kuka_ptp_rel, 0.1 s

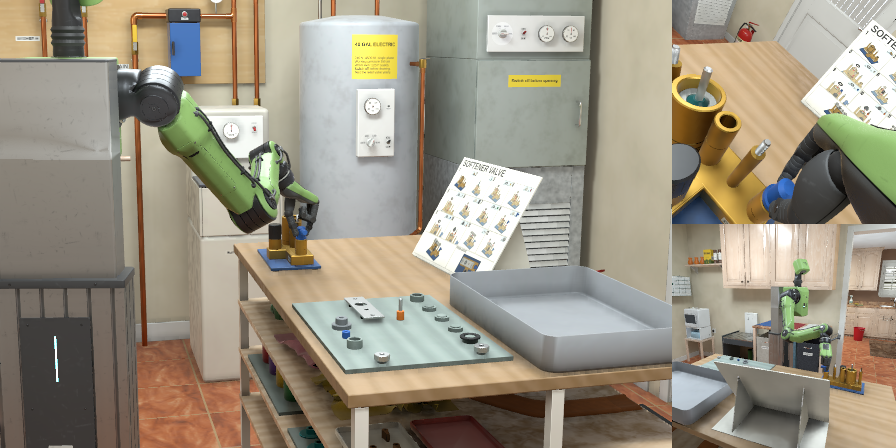R joints 22 32 89 -92 56, 537 -454 917, -1 1 -100, 45 -89 -1, 6, tips 14 32 124, 15 61 125, 7 45 63, -10 43 56. Torso joints 743. Base. Camera -1964 -469 1401, 98 -3 -18, -3 -100 0

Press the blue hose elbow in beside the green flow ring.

PTP_REL {A1 -0.16, A2 -0.02, A3 -0.28, A4 0.64, A5 0.22}
GRIP(0.0)
